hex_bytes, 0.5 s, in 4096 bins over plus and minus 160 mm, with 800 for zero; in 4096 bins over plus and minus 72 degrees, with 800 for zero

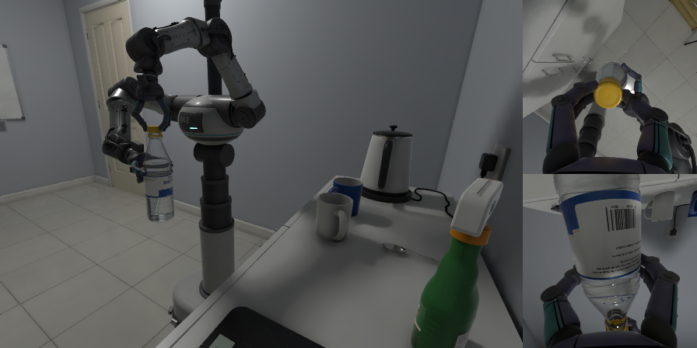R -238 155 536, 80 18 -57, 58 0 81, 53, tips 0 -33 96, 8 31 97, -8 31 97. L -237 55 536, 10 97 -24, -99 7 -13, 23, tips 0 16 95, 8 -17 96, -8 -19 96. Camera 307, 1 29 96, 100 -2 0

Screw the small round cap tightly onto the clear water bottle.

8008008008008008008C18008008008008008008008008007F3805803760841B09E888007DF7CD80081B7D98008147E6
